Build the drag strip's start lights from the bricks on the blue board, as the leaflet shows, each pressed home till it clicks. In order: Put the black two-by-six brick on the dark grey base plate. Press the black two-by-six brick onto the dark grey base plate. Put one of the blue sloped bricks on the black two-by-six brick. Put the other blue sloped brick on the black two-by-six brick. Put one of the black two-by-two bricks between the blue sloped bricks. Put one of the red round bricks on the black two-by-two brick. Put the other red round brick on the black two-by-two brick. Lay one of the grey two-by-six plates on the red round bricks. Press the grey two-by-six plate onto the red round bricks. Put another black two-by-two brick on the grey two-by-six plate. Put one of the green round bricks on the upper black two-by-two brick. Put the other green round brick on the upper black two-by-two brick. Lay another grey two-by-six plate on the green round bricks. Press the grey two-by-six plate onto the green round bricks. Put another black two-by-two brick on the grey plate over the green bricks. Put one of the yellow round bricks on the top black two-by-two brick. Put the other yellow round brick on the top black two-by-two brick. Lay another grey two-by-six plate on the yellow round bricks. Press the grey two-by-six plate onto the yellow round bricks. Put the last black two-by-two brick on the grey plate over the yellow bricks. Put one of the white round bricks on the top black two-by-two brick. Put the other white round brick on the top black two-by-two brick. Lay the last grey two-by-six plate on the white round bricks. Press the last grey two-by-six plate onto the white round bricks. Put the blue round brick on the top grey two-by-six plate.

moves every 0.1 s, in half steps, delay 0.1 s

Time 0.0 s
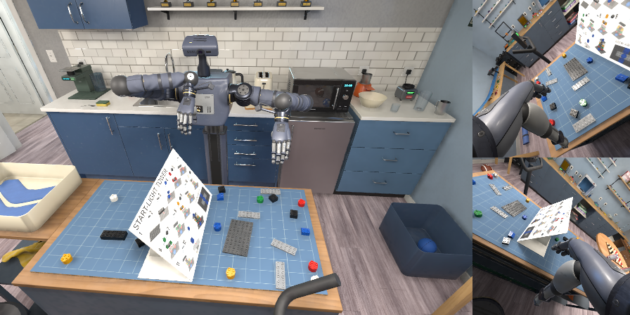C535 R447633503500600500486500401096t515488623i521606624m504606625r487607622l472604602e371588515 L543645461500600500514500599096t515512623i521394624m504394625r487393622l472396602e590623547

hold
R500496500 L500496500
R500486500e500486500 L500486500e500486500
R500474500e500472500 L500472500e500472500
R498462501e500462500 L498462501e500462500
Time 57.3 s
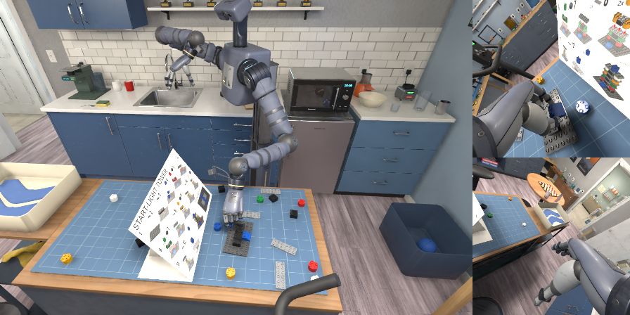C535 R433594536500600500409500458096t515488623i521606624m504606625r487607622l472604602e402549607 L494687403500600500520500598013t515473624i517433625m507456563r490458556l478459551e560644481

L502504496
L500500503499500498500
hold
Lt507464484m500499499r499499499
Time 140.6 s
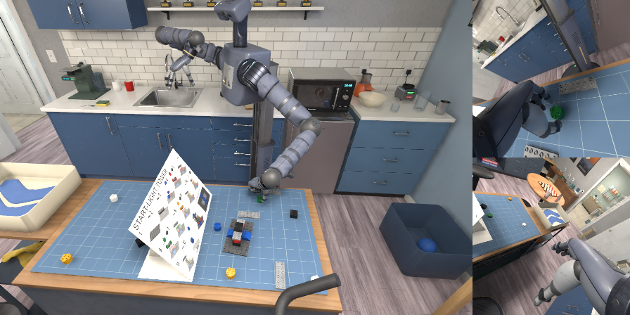C535 R433594536500600500409500458096t515488623i521606624m504606625r487607622l472604602e402549607 L528696448500600500535500406022t515479624i516427625m506457574r490460566l478461559e582624479

Lt499498500m500500501r500500501
Lt500497500i500505500
Lt500497500i499505500
L500500500t500497500i499505500
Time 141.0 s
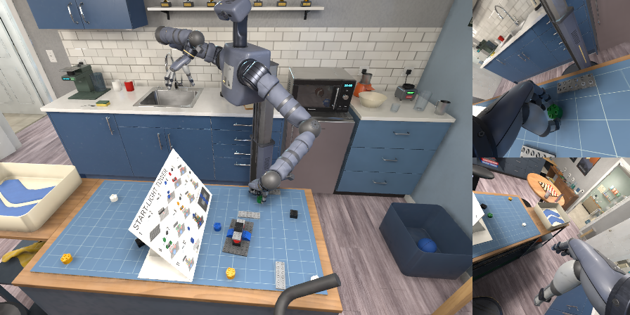C535 R433594536500600500409500458096t515488623i521606624m504606625r487607622l472604602e402549607 L528698448500600500535500406018t515477624i516431625m506457574r490460566l478461560e581625479

Lt501500500i500502499
Lt501486497i502515496m500500498r500500498l501499499
Lt503471491i505528489m500500497r500500497l501500497
Lt504462484i506535483m500500497
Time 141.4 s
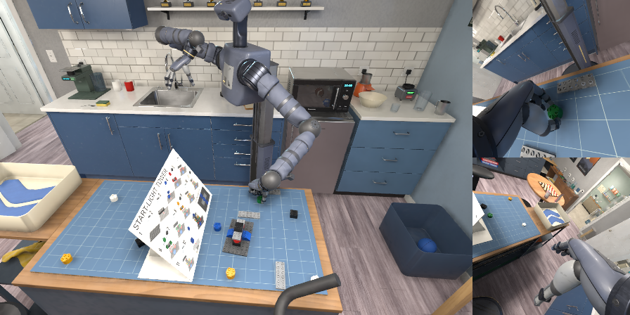C535 R433594536500600500409500458096t515488623i521606624m504606625r487607622l472604602e402549607 L528698448500600500535500406015t515475624i515434625m506457573r490460566l479461559e581625479

Lm500500497r500500497l501500497
Li505536483m500500497r500500497
Lm500500497r500500497l501499497
Lm500500497r500500497
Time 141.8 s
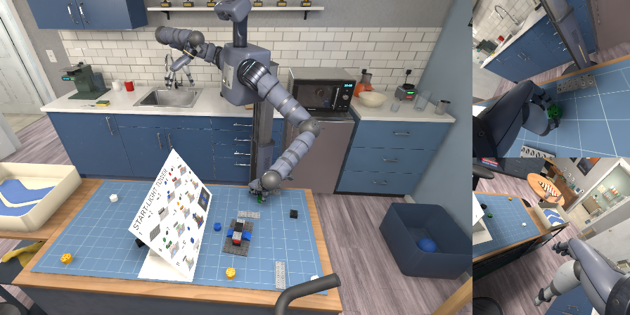C535 R433594536500600500409500458096t515488623i521606624m504606625r487607622l472604602e402549607 L528698448500600500535500406013t514473624i516434625m506457569r490460562l479461556e581625479

hold
L500498500m500500497r500500497l500500498
L500486500
L500470500m500500497r499499498
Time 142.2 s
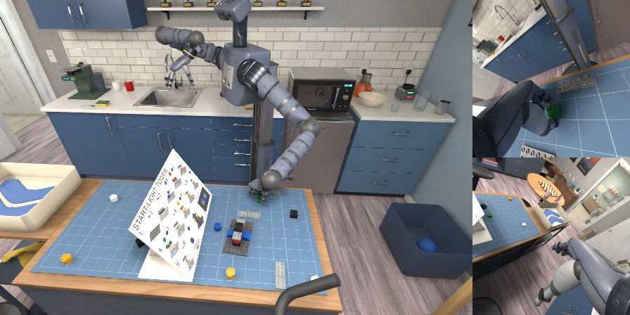C535 R433594536500600500409500458096t515488623i521606624m504606625r487607622l472604602e402549607 L528698448500600500535500406013t515473624i515434625m507456566r491460559l479460553e581625479

L497444497500498500500m500499498l500499499
L495422491502494499500
L487420474502488499500
L480432457500480500500m500499499r500499499l500499499
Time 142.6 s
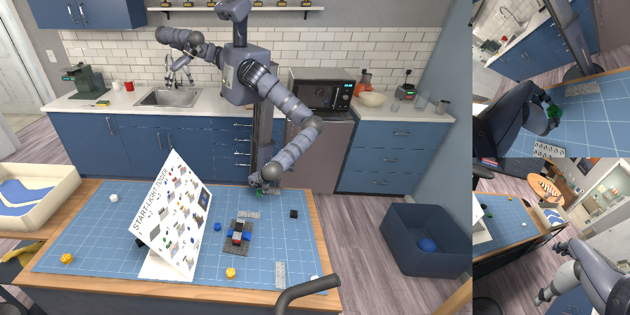C535 R433594536500600500409500458096t515488623i521606624m504606625r487607622l472604602e402549607 L528684446500600500538500407014t515473624i515434625m507456564r490459557l479459552e584621479

L469456433500468500500
L461480413500458500500
L453492397500450500500r500498499e456498448
L448496388500444500500e450494445
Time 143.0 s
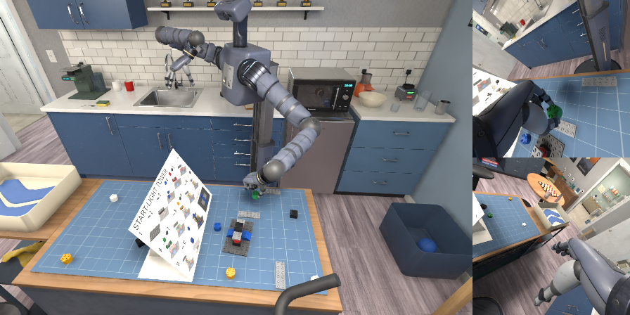C535 R433594536500600500409500458096t515488623i521606624m504606625r487607622l472604602e402549608 L520676431500600500560500420014t515473624i515434625m507455563r490459556l478458551e579620472

L445496385498442501500
L445494385497444500500
L447496386497444500500
L452498392497448500500
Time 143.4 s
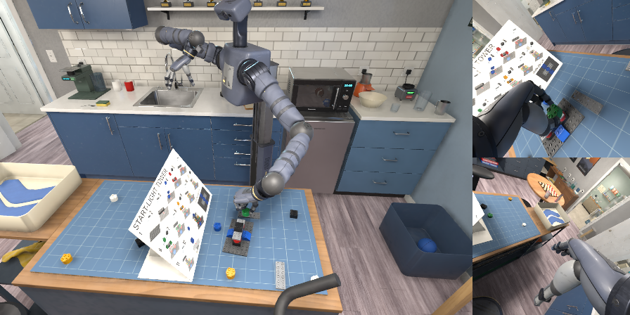C535 R433594536500600500409500458096t515488623i521606624m504606625r487607622l472604602e402549607 L508675406500600501588500452014t515473624i515434625m507455563r490457556l478458551e567619460

L463508416497460500500
L474516446497472500500
L487516474
hold
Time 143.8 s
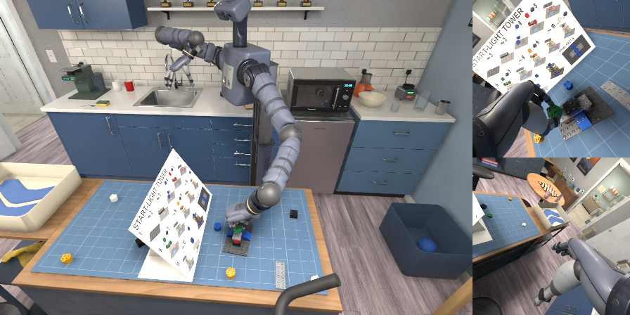C535 R433594536500600500409500458096t515488623i521606624m504606625r487607622l472604602e402549607 L501677390500600501597500477014t515473624i515434625m507455563r490457556l478458551e555618452

hold
hold
L501500502500500500500
hold
hold
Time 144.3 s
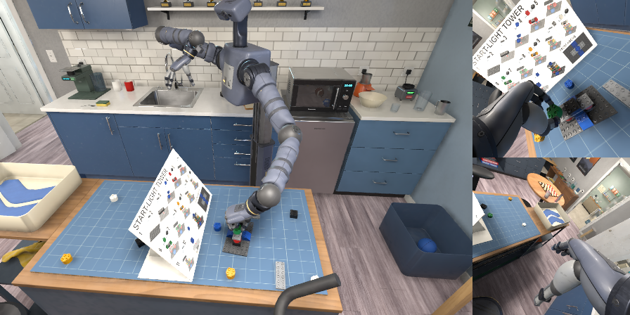C535 R433594536500600500409500458096t515488623i521606624m504606625r487607622l472604602e402549607 L501677390500600500597500478014t515473624i515434625m507455563r490457556l478458551e554619452

L498500501
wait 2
L498510501500498500500
L498520504
L500528503
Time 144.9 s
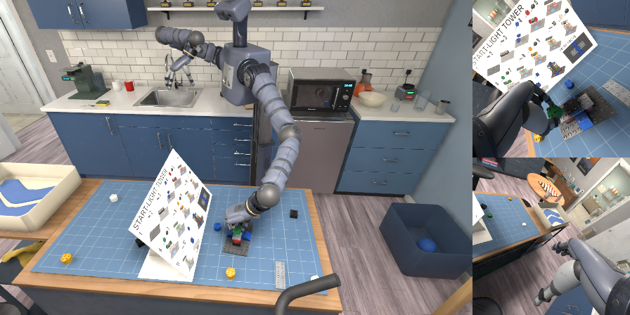C535 R433594536500600500409500458096t515488623i521606624m504606625r487607622l472604602e402549607 L501678390500600500598500478014t515473624i515434625m507455563r490457556l478458551e553619452

L501528502
L500520503
L499510506
L501506504
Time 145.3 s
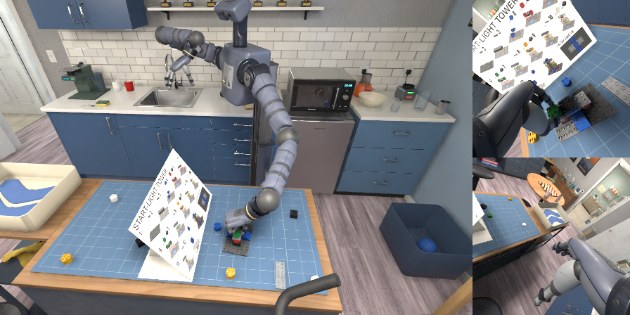C535 R433594536500600500409500458096t515488623i521606624m504606625r487607622l472604602e402549607 L501684391500600500598500478014t515473624i515434625m507455563r490457556l478458551e552621453

L503506503
L501504502
hold
hold
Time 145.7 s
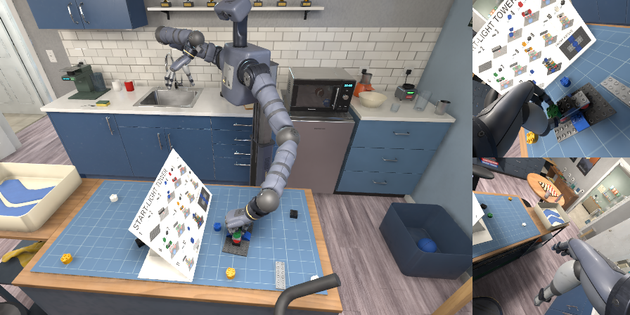C535 R433594537500600500409500458096t515488623i521606624m504606625r487607622l472604602e402549607 L501685391500600500598500478014t514473624i515434625m507455563r490457556l478458551e552622453

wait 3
L500510500
L500518500
L500524500
L500528497
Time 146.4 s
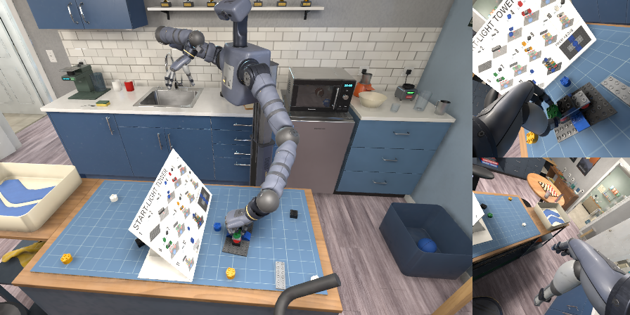C535 R433594537500600500409500458096t515488623i521606624m504606625r487607622l472604602e402549607 L501685391500600500598500478014t514473624i515434625m507455563r490457556l478458551e551622453

L500526497
hold
L502516499
L501506502t503472490i505528489
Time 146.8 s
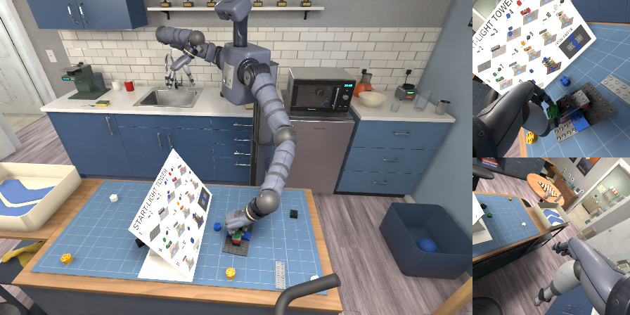C535 R434594538500600499409500458096t515488623i521606624m504606625r487607622l472604602e402549607 L501686391500600499598500478014t515474623i515434625m507455563r490457556l478458551e550622453

L501506502t501490498i502510498
Lt500501500i500499500
Lt500502500i500498500
Lt500503500i500497500
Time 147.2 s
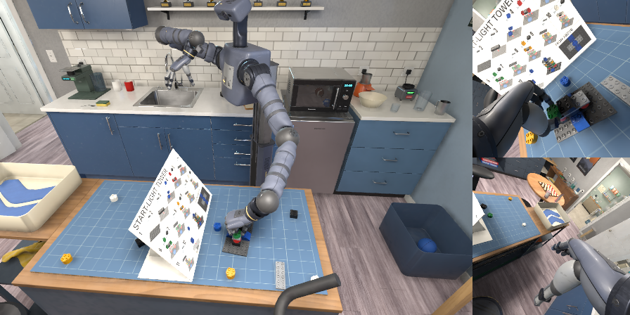C535 R433594536500600500409500458096t515488623i521606624m504606625r487607622l472604602e402549607 L501686391500600500598500478016t515475624i515433625m507455563r490457556l478458551e552622453

Lt500504500i500497500
Lt500507500i500493500m500501505r500502504l500500503
Lt501505500i500495500m500502507r500501504l500501503
Lt501502501m500502507r500502507l501502506
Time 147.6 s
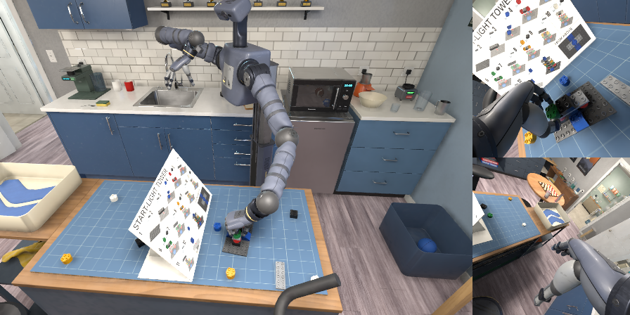C535 R433594536500600500409500458096t515488623i521606624m504606625r487607622l472604602e402549607 L501687391500600500598500478023t514479624i515428625m507455564r490458557l478459551e551623453

Lm500500506l500501504
Lm500500505r500500503l500500503
Lr500500502l500500502
Lr500500502
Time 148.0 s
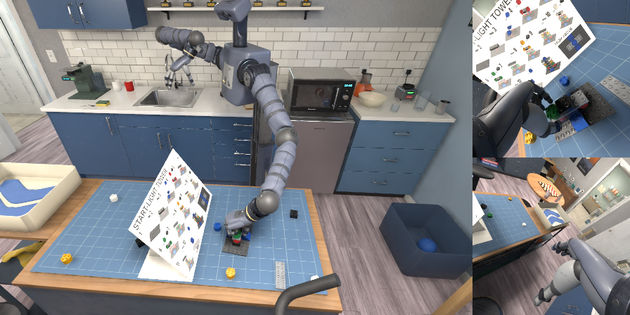C535 R433594536500600500409500458096t515488623i521606624m504606625r487607622l472604602e402549607 L501686391500600500598500478026t515482625i515425625m507457573r490459563l478460557e551622453

hold
Lr500500502l500500501
L500496500t500503500i500497500
L500482500
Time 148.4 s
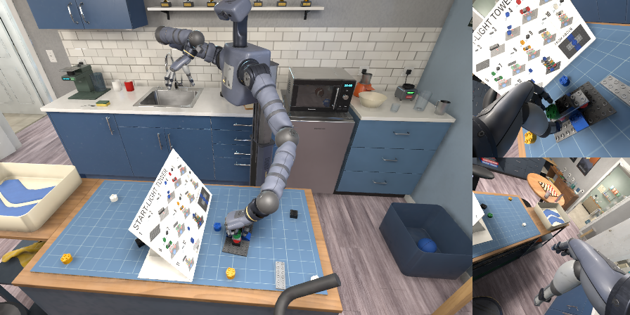C535 R433594536500600500409500458096t515488623i521606624m504606625r487607622l472604602e402549607 L501686391500600500598500478026t515482625i515425625m507457574r490459566l478460559e551622453

L500462500l501501501
L500442500e526474497
L500424500498500501500e532466495
L495406497495500504500
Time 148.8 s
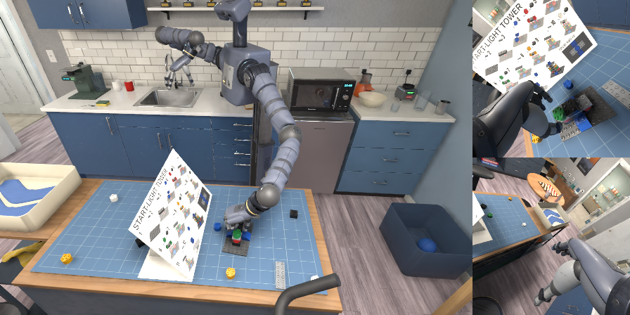C535 R433594536500600500409500458096t515488623i521606624m504606625r487607622l472604602e402549607 L501677391500600500598500478030t515484625i515422625m507457574r490459566l479461560e555619453

L489396493491502505500
L483402485483504508500
L475412479478504510500
L466412471470504514500
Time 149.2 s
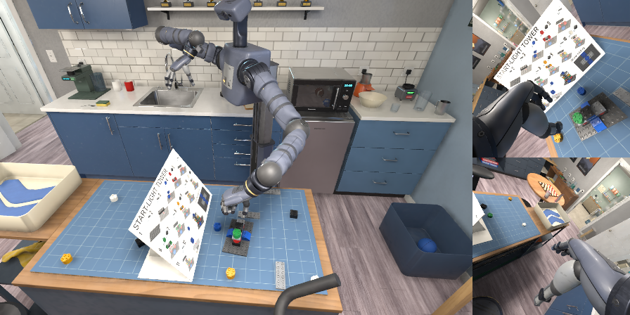C535 R433594536500600500409500458096t515488623i521606624m504606625r487607622l472604602e402549607 L498656388495599490597502476030t515484625i515422625m507457574r490459566l479461560e560613452

L462408466465506518500
L462408466464506519500e498490494
L464412468465506518500e497488493
L469428474471504515500e495492494
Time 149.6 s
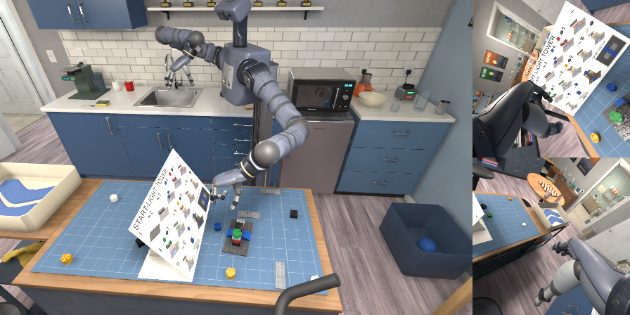C535 R433594536500600500409500458096t515488623i521606624m504606625r487607622l472604602e402549607 L489636380482592466595508471030t515484625i515422625m507457574r490459566l479461560e560611451

L478450482479502512500
L488474489
hold
L500500500
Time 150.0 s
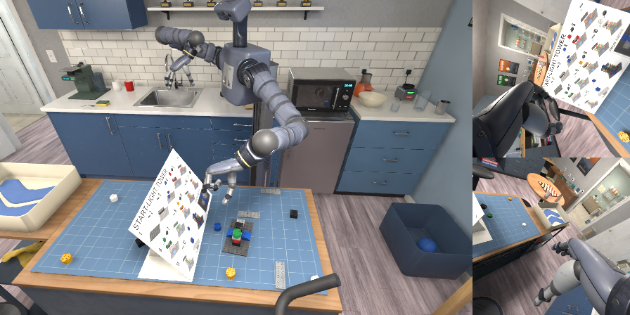C535 R433594536500600500409500458096t515488623i521606624m504606625r487607622l472604602e402549607 L485626376475586455594511469030t515484625i515422625m507457574r490459566l479461560e559609450

hold
B500500499
B505500493
B515500482
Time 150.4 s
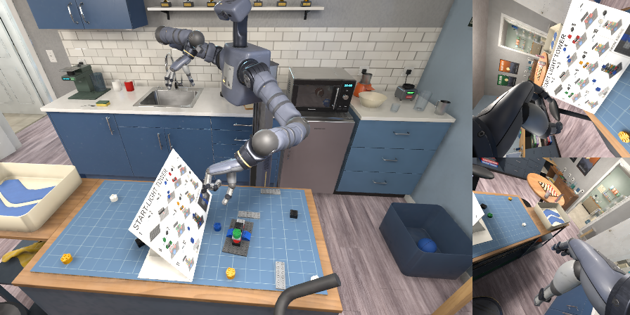C535 R433594537500600500409500459096t515488623i521606624m504606625r487607622l472604602e402549608 L484626376475586455594511468030t515484625i515422625m507457574r490459566l479461560e559609450

L493500501500500500500 B526499471
B536499465
L482504499 B545499457
R490502500 B552499447
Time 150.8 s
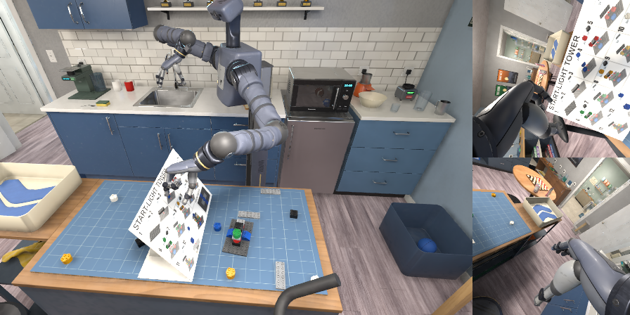C535 R418594543500600500405500470096t515488623i521606624m504606625r487607622l472604602e397549616 L449626377469586459590511457030t515484625i515422625m507457574r490459566l479461560e536609443

L496500501 B557498437
R499500506 B560498431
L497496505 B562497428
B562497427
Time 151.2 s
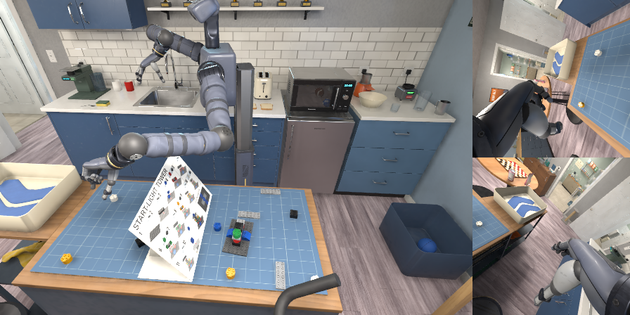C535 R388594555500600500401500489096t515488623i521606624m504606625r487607622l472604602e383549631 L386627387462586466579511440030t515484625i515422625m507457574r490459566l479461560e487609434

B559497429
B554498435
B548498441
B540499450
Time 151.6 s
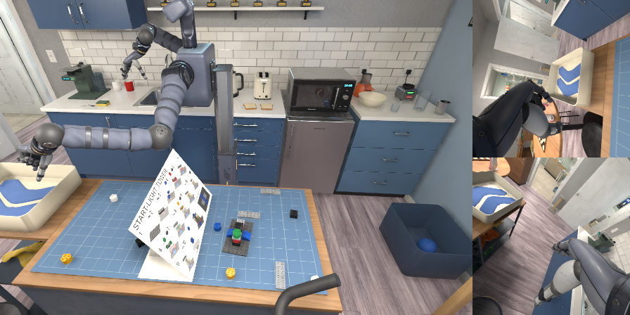C535 R361595575500600500401500510096t515488623i521606624m504606625r487607622l472604602e373549650 L324627411456586474565511425030t515484625i515422625m507457574r490459566l479461560e432609436

B530499461
L510496500 B520500474
L512498496 B510500486
R509496492 L512498493 B507500499
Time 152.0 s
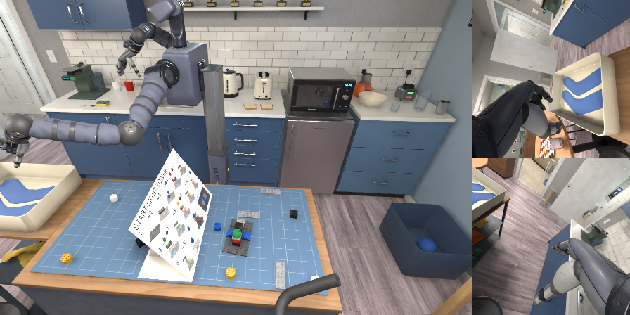C535 R350595587500600500402500520096t515488623i521606624m504606625r487607622l472604602e369549662 L297627427454586478558510419030t515484625i515422625m507457574r490459566l479461560e402609442

B514500511
B527501524
L490504500 B540501536
L483508501 B551502545
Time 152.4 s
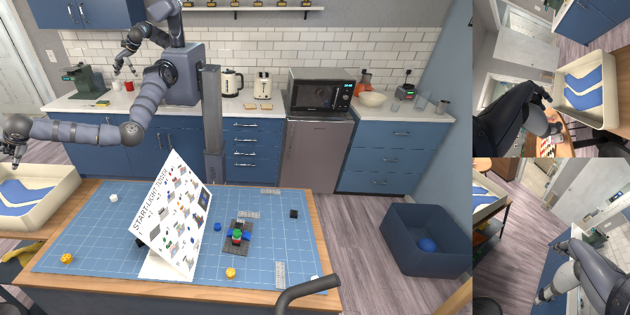C535 R345593583499600500401499516096t515488623i521606624m504606625r487607622l472604602e360549660 L299625421454586477561512422030t515484625i515422625m507457574r490459566l479461560e400609442

R482506499 B558503552
L496504498 B562504557
B562504556
L509500495 B560503553
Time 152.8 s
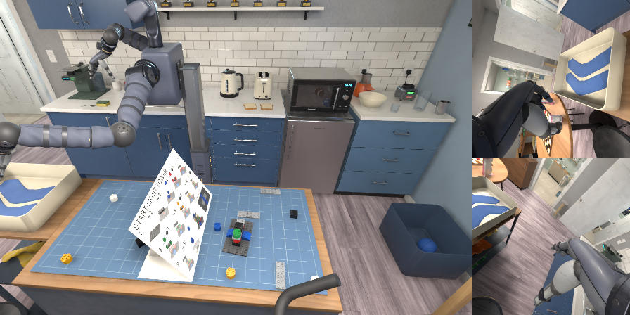C535 R316594571500600500400500500096t515488623i521606624m504606625r487607622l472604602e323549650 L296626404459586470573511432030t515484625i515422625m507457574r490459566l479461560e396610440

B554503548
L500498503 B546502541
B536502531
B524501519
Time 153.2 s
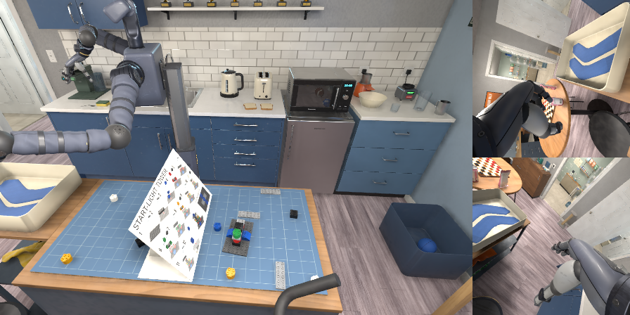C535 R295595556500600500401500486096t515488623i521606624m504606625r487607622l472604602e289549635 L298627388463586465581511443030t515484625i515422625m507457574r490459566l479461560e392610438

R511496504 L507496502 B511501508
R512496506 L508494504
hold
hold
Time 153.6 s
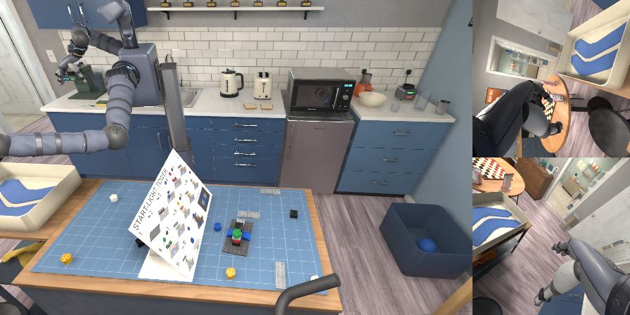C535 R292594553500600500401500484096t515488623i521606624m504606625r487607622l472604602e281549630 L299627385464586464583511445030t515484625i515422625m507457574r490459566l479461560e390609437

hold
hold
L496504498
hold
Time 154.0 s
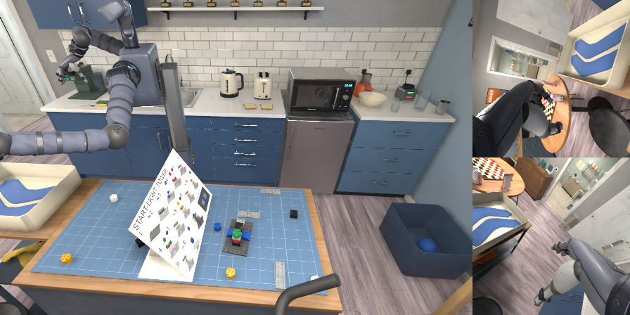C535 R291594554500600500401500484096t515488623i521606624m504606625r487607622l472604602e281549631 L299627386464586464583511445030t515484625i515422625m507457574r490459566l479461560e390609437

hold
hold
L510518515502478499500 B500500500
L521538526502454499500
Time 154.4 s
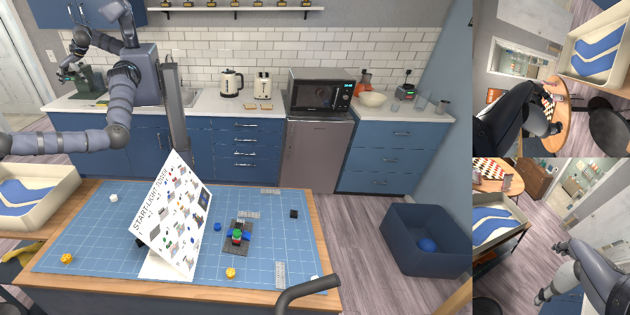C535 R292594554500600500401500484096t515488623i521606624m504606625r487607622l472604602e281549631 L299627386465586463584511446030t515484625i515422625m507457574r490459566l479461560e390609437

L536554538503434497500
L548560546504420499500
L563560547508412501500e550570568
L574556541513410503500e531572570
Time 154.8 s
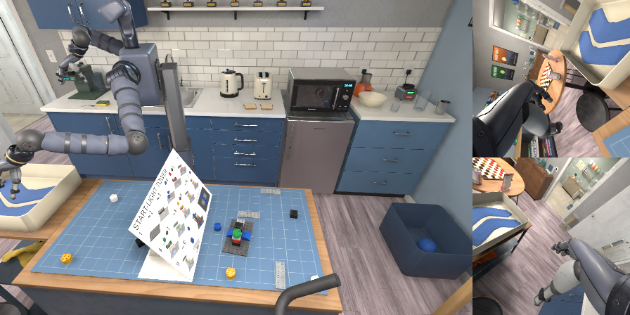C535 R292594554500600500401500484096t515488623i521606624m504606625r487607622l472604602e281549631 L309639394488588454599511495030t515484625i515422625m507457574r490459566l479461560e402622447

L585554532518412503500
L594554527521412506500
L603552522522412511500
L610550522520416515500
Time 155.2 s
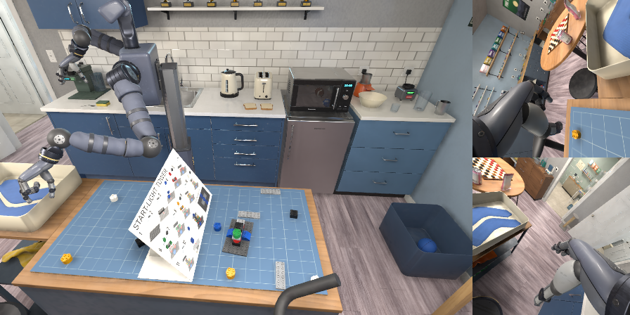C535 R292594554500600500401500484096t515488623i521606624m504606625r487607622l472604602e281549631 L329651402511593466581511558030t515484625i515422625m507457574r490459566l479461560e408637463

L614548521517420515500
L614548521514424514500
L613548519511430514500
L615550518510434512500
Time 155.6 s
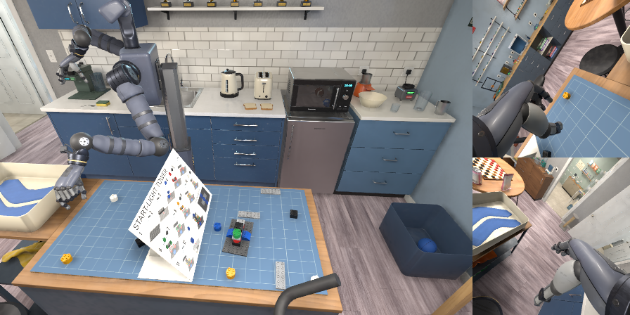C535 R292594554500600500401500484096t515488623i521606624m504606625r487607622l472604602e281549631 L354661406513598485533510594030t515484625i515422625m507457574r490459566l479461560e410649482

L616550517509436511500
L615550515508438509500e502514566
L613550516506442511500e501510558
L615552518505444509500e498510555
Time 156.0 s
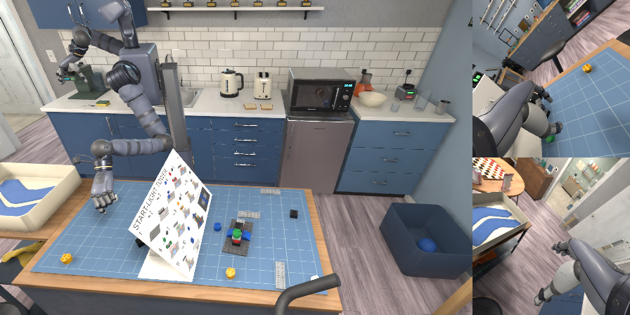C535 R292594554500600500401500484096t515488623i521606624m504606625r487607622l472604602e281549631 L378672410509600496486505599030t515484625i515422625m507457574r490459566l479461560e410653499

L612554518503446510500
L605554515502450509500
L580552513501462507500
L550546508501474504500
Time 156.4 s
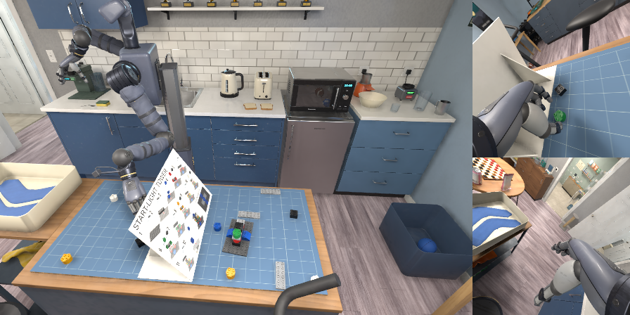C535 R292594554500600500401500484096t515488623i521606624m504606625r487607622l472604602e281549631 L402683414501600500450501586030t515484625i515422625m507457574r490459566l479461560e409655510

L524528504
L506508501500496500500
L500500500
hold
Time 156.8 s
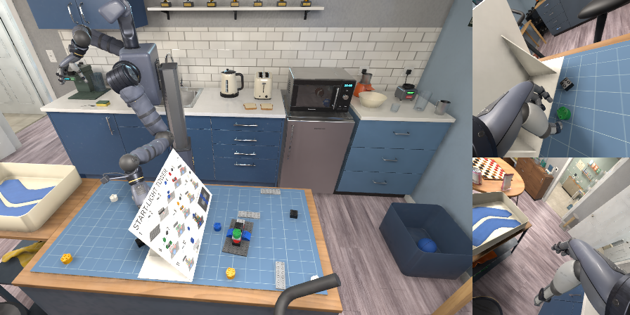C535 R292594554500600500401500484096t515488623i521606624m504606625r487607622l472604602e281549631 L406688414500600500442500582030t515484625i515422625m507457574r490459566l479461560e408656513

hold
hold
hold
L499500498
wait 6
L497520500
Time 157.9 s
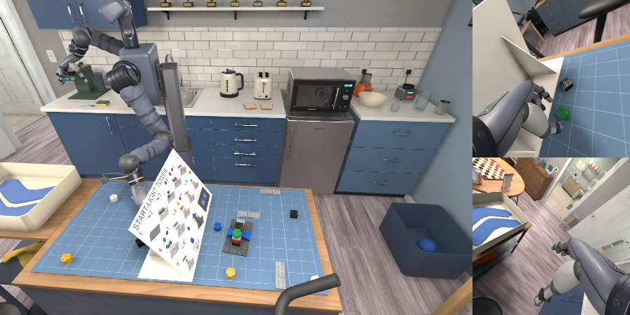C535 R292594554500600500401500484096t515488623i521606624m504606625r487607622l472604602e281549631 L406688414500600500443500582030t515484625i515422625m507457574r490459566l479461560e408656512

L496542498t500496500i500504500
L496548498t501491499i501508499m500500499r500500499l500500499
L499540498t500496500i500503500m499500500l500499500
L500524500t500495500i500504500l500499500
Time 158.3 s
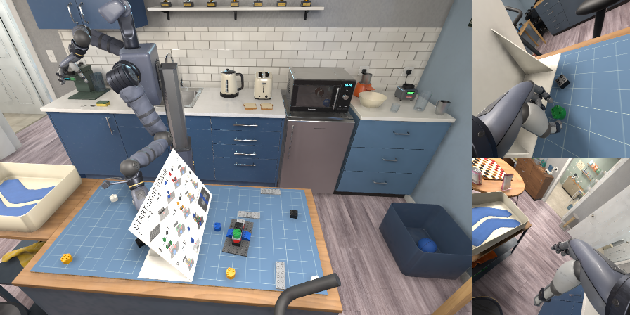C535 R292594554500600500401500484096t515488623i521606624m504606625r487607622l472604602e281549631 L405695414500600500443500582024t515481625i515426625m507457574r490459566l479461560e406657513

Lt499497500i499503500m500500501l500500501
Lt500496500i500504500
Lt500496500i500504500
Lt500496500i500504500
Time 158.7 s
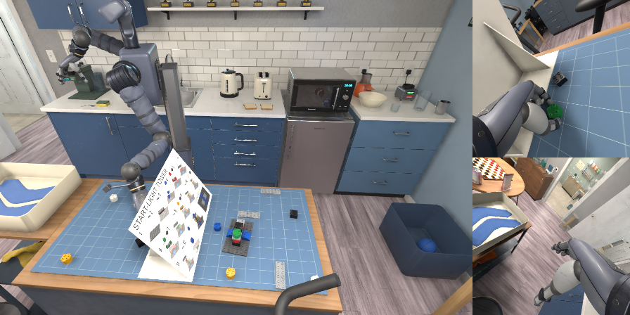C535 R292594554500600500401500484096t515488623i521606624m504606625r487607622l472604602e281549631 L405698414500600500443500582017t515476624i515430625m506457574r490459566l479461560e405657514

Lt500494499i500505499l500500499
Lt502480494i503519494m500500498r500500498l500500498
Lt503467487i505532487m500500497r500500497l501500497
Lt504463484i506536484m500500497
